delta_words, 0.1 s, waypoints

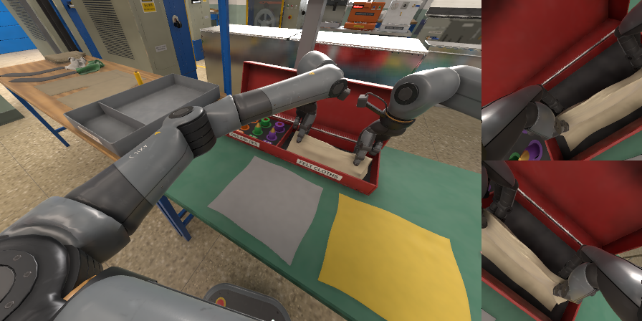R 362 357 352, -24 90 -38, 47 45 76, 0, tips 16 34 125, 24 49 125, 6 50 124, -14 43 57. L 211 354 454, -22 89 -39, -46 -45 -76, 0, tips 16 -41 124, 24 -56 125, 6 -55 124, -14 -43 56. Base. Head 14 46. Camera 417, 0 72 70, 100 0 0

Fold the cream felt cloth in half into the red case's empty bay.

R down 2 away 2 tipnear 1 tipleft 1t502520493i499490496m500493496r500499500 L down 2 away 2 tipnear 1t502484494i499507498m500506497r500501501 B500500499 E502499
